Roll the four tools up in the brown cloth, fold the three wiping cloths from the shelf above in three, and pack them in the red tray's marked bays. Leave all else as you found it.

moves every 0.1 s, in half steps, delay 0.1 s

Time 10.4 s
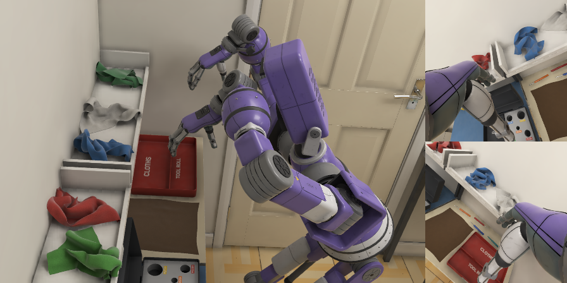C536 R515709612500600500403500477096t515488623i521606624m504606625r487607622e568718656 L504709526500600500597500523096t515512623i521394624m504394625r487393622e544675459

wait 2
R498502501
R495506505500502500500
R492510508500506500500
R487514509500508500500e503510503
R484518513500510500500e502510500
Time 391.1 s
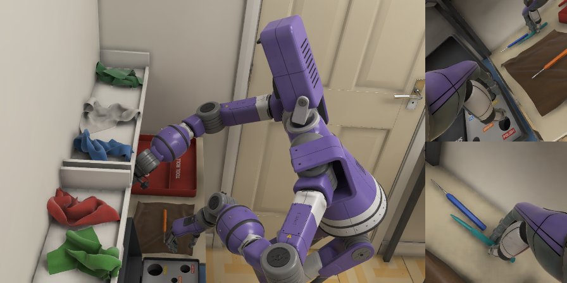C536 R441822580500600500400500494008t515534625i521557626m504556625r488553622e521752629 L503798516500600500600500494030t516476625i521431625m504431625r487430622e563738448

R509474498
R517470496
R531476491499500504500
R545488485499498506500
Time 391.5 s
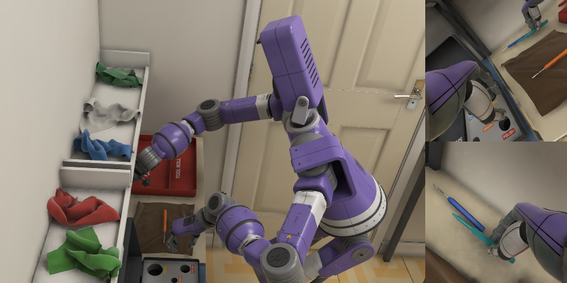C536 R443818580500600500400500494008t515534625i521557626m504556625r488553622e521751632 L503798516500600500600500494030t516476625i521431625m504431625r487430622e563738448

R552500484499498506500
R553500487500498506500t500513496m500498500r500497498
R553502485500498506500e512506526
R553500485500498506500e509504521
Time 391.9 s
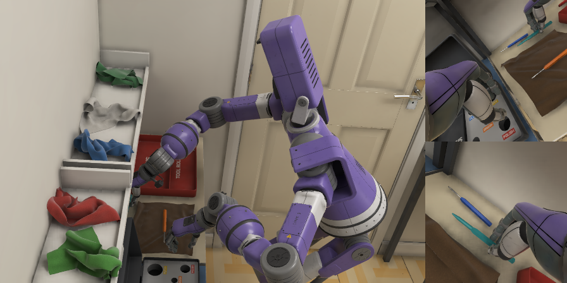C536 R453817576495600499400495493008t515534625i521557626m504556625r488552622e524752638 L503798516500600500600500494030t516476625i521431625m504431625r487430622e563738448

R552500484499498506500
R553500485499498506500t500513496i500491497r501500500
R553500485499498506500
R553500485500498506500
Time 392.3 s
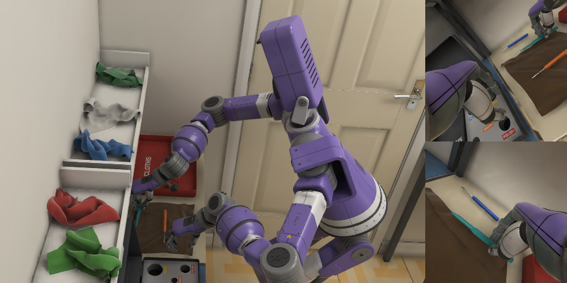C536 R463816573490599499401490492008t515534625i521557626m504556626r488551621e526754643 L503798516500600500600500494030t516476625i521431625m504431625r487430622e563738448

R552502484500498506500
R552502484500498506500e507510504
R553502485499498506500
R549498486499498506500
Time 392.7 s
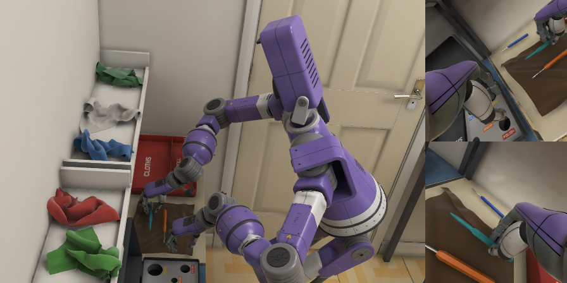C536 R474817570485599498402485491008t514534625i522557626m504556626r488552621e528757644 L503798516500600500600500494030t516476625i521431625m504431625r487430622e563738448

R552500484500498506500
R552502484500498506500
R545510487499500506500e507516496
R531516493499500506500
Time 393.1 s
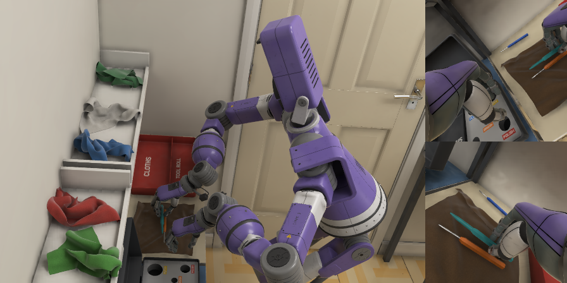C536 R484816567480598498403480489008t514534625i522557626m504556626r488552621e531761645 L503798516500600500600500494030t516476625i521431625m504431625r487430622e563738448

R519516497500500506500
R513514499
R506510500
hold
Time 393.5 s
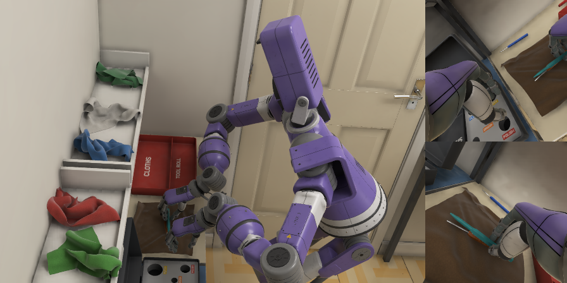C536 R489819566477597498403476490007t514534625i522557626m504556626r488552621e532763644 L503798516500600500600500494030t516476625i521431625m504431625r487430622e563738448

hold
R504498499500498502500t502513496i499492497m500497498r499500500
R506496500
R510498501500496502500
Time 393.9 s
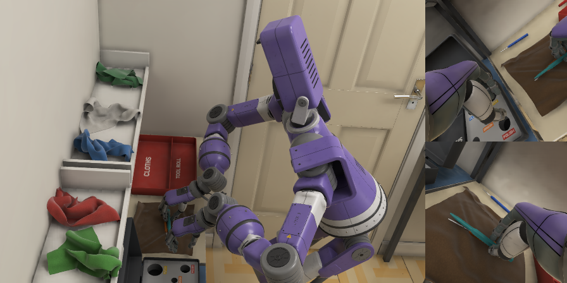C536 R490820566476597497404476489007t514534625i521557626m504556625r488552621e532764644 L503798516500600500600500494030t516476625i521431625m504431625r487430622e563738448

R508500500
R510504501500496500500
R508504500
R506504500
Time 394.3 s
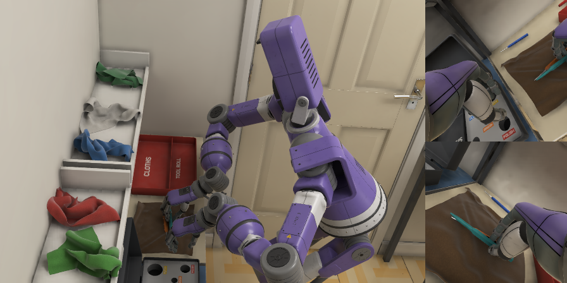C536 R491819566475597497404475487007t515534625i521557626m504556625r487552621e533764645 L503798516500600500600500494030t516476625i521431625m504431625r487430622e563738448

hold
hold
hold
hold
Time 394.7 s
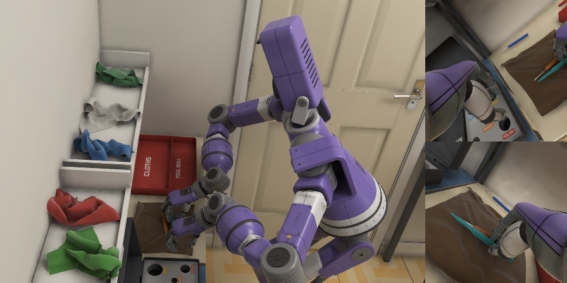C536 R492820566476597496404475487007t515534625i521557626m504556625r487552621e533764645 L503798516500600500600500494030t516476625i521431625m504431625r487430622e563738448

Rt501506499i500496499m500499500
Rt500501500i500499500m500499500
Rt500499500i500501500m500501500r500501500
Rt500499500i500502500m500502500r500502500
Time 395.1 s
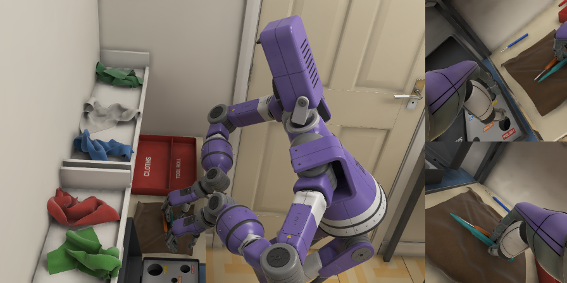C536 R492820566476597496404475487009t514534625i521558626m503557625r487552621e533764645 L503798516500600500600500494030t516476625i521431625m504431625r487430622e563738448

Rt500498500i500502500m500503500r500503500
Rt500497500i500505500m500504500r500505500
Ri500505500m500505500r500509500
Rt501498499i500504499r500509500
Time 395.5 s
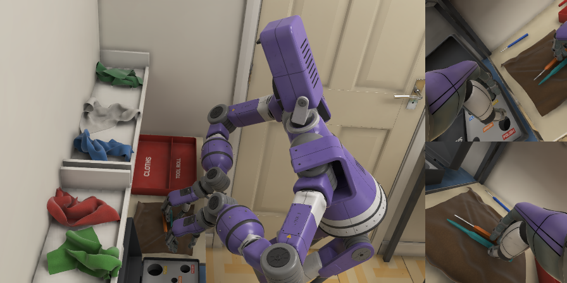C536 R492820566476597496404475487013t514531625i521560626m503559625r487555621e533764645 L503798516500600500600500494030t516476625i521431625m504431625r487430622e563738448

hold
hold
hold
hold
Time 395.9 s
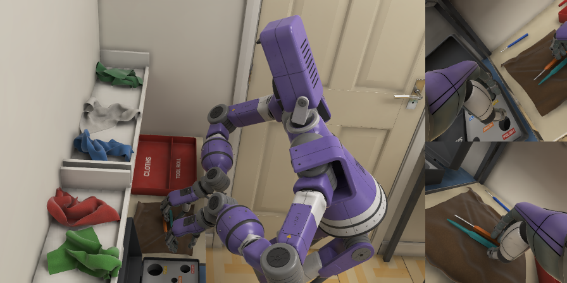C536 R492820566476597496404475486019t515530624i521564625m503563625r487564621e533764645 L503798516500600500600500494030t516476625i521431625m504431625r487430622e563738448

hold
hold
hold
hold
R500488502500500498500t500498500i500502500m501503500r500503500
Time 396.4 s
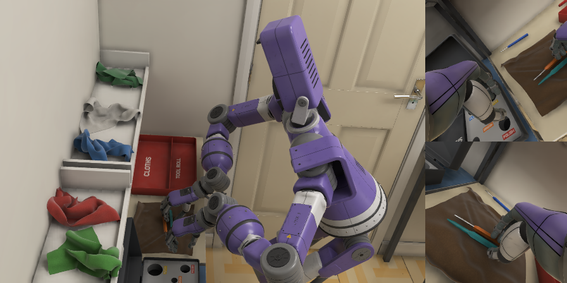C536 R492820566476597496404475487019t515530624i521564625m503563625r487564621e533764645 L503798516500600500600500494030t516476625i521431625m504431625r487430622e563738448

R496478501501500494500
R480472499502502492500
R462472494500504492500m500501500
R442482491500504492500e476474481
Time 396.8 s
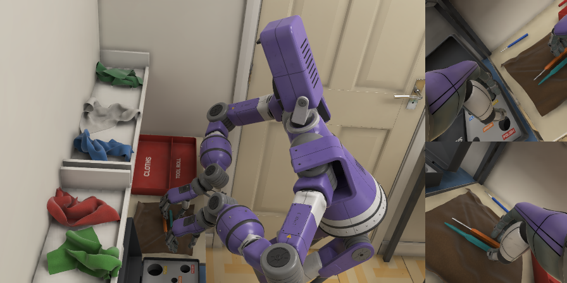C536 R491816566479598497403478487023t515528624i521566625m504566625r487567621e532762645 L503798516500600500600500494030t516476625i521431625m504431625r487430622e563738448

R426492489501504494500e473474475
R418498489501504494500e475478469
R420500490500504494500e480484466
R416498489500504494500e478484464
